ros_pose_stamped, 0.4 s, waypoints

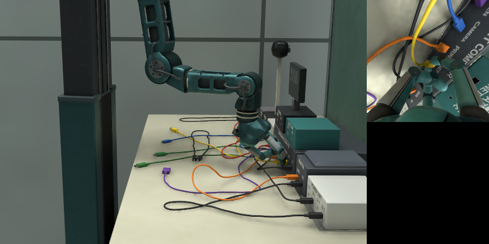R 459 -74 28, 63 11 -77, 76 11 64, 22, tips 0 29 105, 13 8 151, -12 7 150. Base. Camera 393 -1528 480, -14 96 -23, 99 14 1
pose: {position: {x: 0.4588, y: -0.0738, z: 0.0277}, orientation: {x: 0.614, y: 0.712, z: 0.265, w: 0.216}}
gripper: {position: 0.0221}
thumb: {thumb_x: 0.0000, thumb_y: 0.0287, thumb_z: 0.1046}
index: {index_x: 0.0133, index_y: 0.0077, index_z: 0.1508}
middle: {middle_x: -0.0121, middle_y: 0.0070, middle_z: 0.1502}
base: {forward: 0.0000, left: 0.0000, turn_left: 0.000}

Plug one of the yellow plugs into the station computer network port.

pose: {position: {x: 0.4700, y: -0.0733, z: 0.0271}, orientation: {x: 0.612, y: 0.712, z: 0.265, w: 0.220}}
gripper: {position: 0.0072}
thumb: {thumb_x: 0.0000, thumb_y: 0.0287, thumb_z: 0.1039}
index: {index_x: -0.0011, index_y: -0.0010, index_z: 0.1429}
middle: {middle_x: 0.0016, middle_y: -0.0013, middle_z: 0.1428}
base: {forward: 0.0002, left: 0.0000, turn_left: 0.000}
